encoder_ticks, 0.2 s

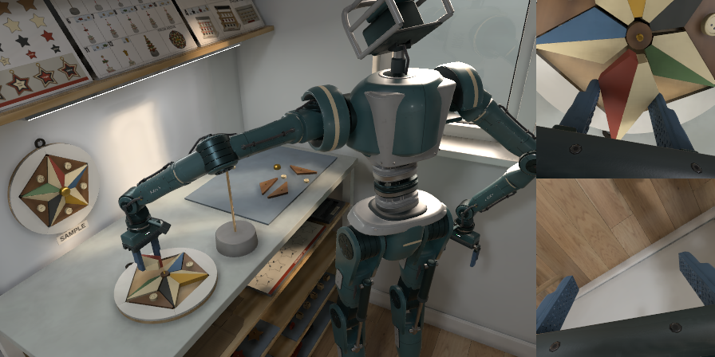R joints -43 38 -22 90 -163 36 -81, 38 -334 632, 0 2 -100, 95 33 1, 110. L joints 85 108 -123 59 112 -59 -16, 102 757 927, -1 1 -100, -63 77 1, 53. Torso joints 511. Base. Camera -932 663 1700, 84 -24 -48, -31 -95 -8
1554,2480,1801,3077,193,2460,1132,110,3019,3275,648,2721,3321,1373,1869,53,511,0,0,2048

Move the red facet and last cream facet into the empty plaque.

1554,2480,1801,3076,193,2459,1131,110,3061,3235,538,2678,3387,1417,1833,47,511,0,0,2048
